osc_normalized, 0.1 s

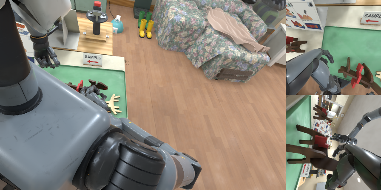R 418 125 157, 85 45 -25, -32 84 43, 37, tips 17 10 114, 27 83 115, 6 44 75, -13 40 67. L 370 323 206, -13 -73 -67, -1 -68 74, 26, tips 17 -17 108, 27 -76 109, 6 -43 75, -13 -40 67. Base. Camera -33 -210 872, 63 14 -77, 48 -84 24

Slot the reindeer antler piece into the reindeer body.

[-0.006, -0.113, 0.012, -0.057, 0.058, 0.014, 0.22, 0.000, 0.000, 0.000, 0.000, 0.000, 0.000, 0.000, 0.000, 0.000, 0.000, 0.000, 0.000, 0.000, 0.000, 0.000, 0.000, 0.000, 0.000, 0.46, 0.000, 0.000, 0.000, 0.000, 0.000, 0.000, 0.000, 0.000, 0.000, 0.000, 0.000, 0.000, 0.000, 0.000, 0.000]
